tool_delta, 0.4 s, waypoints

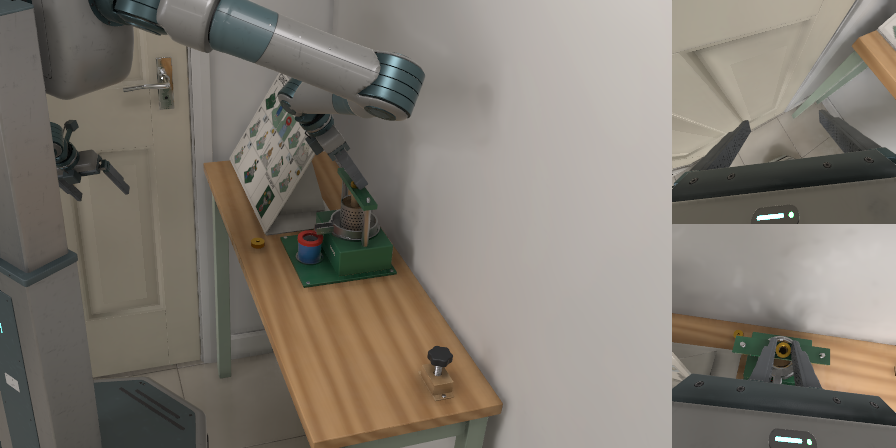R 95 854 1610, 54 83 17, 31 0 -95, 28. L -569 1071 1877, 29 81 50, 96 -27 -12, 128. Base. Camera 1059, 3 52 85, 100 -5 0

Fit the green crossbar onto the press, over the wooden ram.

R500500499500500500529 L500500500 B500500500
